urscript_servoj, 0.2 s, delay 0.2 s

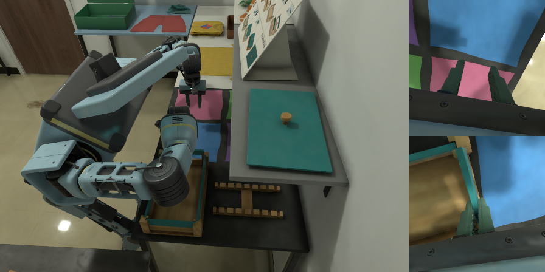R joints 140 14 -97 118 104 -70 100, 351 35 98, -6 16 -98, -3 99 17, 7. L joints 124 70 -72 137 -77 102 -19, 357 288 131, 0 0 -100, -100 -4 0, 40. Torso joints 306. Base. Camera 563 -700 910, -12 71 -70, 99 14 -3
servoj([2.4463, 0.2389, -1.6944, 2.0594, 1.8175, -1.2211, 1.7407]) # right
rq_move(239) # right
servoj([2.1592, 1.2276, -1.2609, 2.3985, -1.3403, 1.7787, -0.3349]) # left
rq_move(162) # left
set_torso([0.306])
set_base([0.000, 0.000, 0.0000])

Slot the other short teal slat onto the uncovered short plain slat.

servoj([2.4537, 0.2364, -1.7057, 2.0811, 1.7794, -1.2101, 1.7688]) # right
rq_move(255) # right
